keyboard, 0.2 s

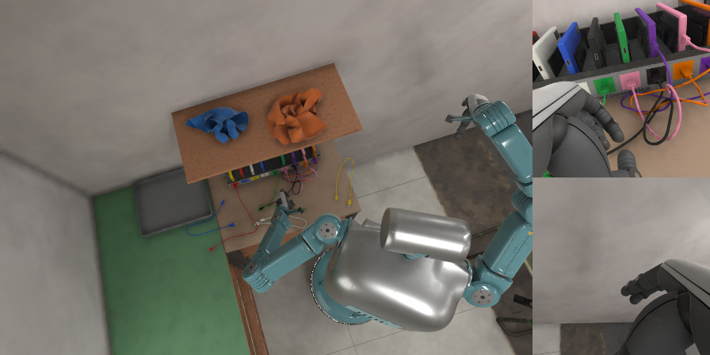R 511 999 517, 0 100 0, 39 0 92, 96, tips 15 -12 123, 21 106 124, 4 106 125. L -31 1595 446, 42 87 25, 52 0 -86, 5, tips 18 -32 106, 18 -61 108, 6 -43 74. Base. Camera 1653, -9 94 33, 100 9 0

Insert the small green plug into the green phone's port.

L> d5 r2 s9 e7
